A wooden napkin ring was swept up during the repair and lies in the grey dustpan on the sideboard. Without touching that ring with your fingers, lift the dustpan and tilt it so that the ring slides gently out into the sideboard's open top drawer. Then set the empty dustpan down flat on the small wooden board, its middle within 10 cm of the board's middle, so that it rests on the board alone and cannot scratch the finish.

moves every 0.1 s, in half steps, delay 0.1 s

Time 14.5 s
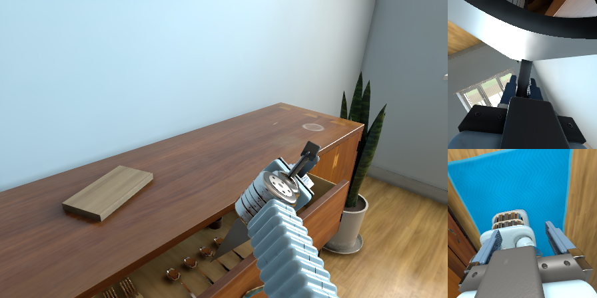C525 R686600308500600500572500431094e644572248 L542584396544529585434446553026e532583270

L488498508
L495496502499500497500
hold
hold
L502494494
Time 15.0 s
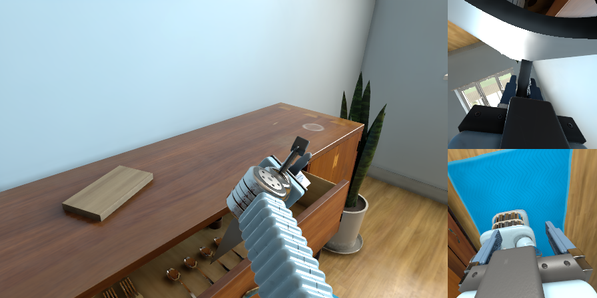C525 R686600308500600500572500431094e644572248 L541584398545530584433449554026e531582271

L516482483504500506500
L533468468510500513500
L550454453515500517500
L557444446516500518500
L561434443516500518500
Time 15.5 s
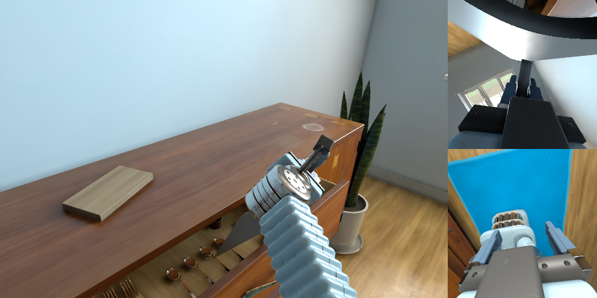C525 R686600308500600500572500431094e644572248 L550577390542527587438439549026e538585264

L561430443518500520500
L563428442519502523500
L562430444522502524500
L547444455522502524500
L524462469522500524500
